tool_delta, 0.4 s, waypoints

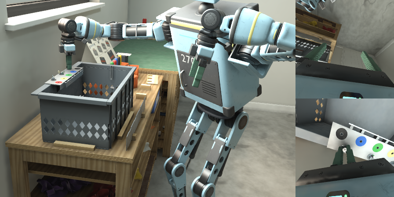R -384 449 1581, 0 100 0, 43 0 -90, 12. L 181 320 1058, -21 98 1, -3 0 -100, 110. Base. Camera 703, 2 36 93, 100 -5 0

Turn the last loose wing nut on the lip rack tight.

R499502499500500607494 L500500500 B500500500
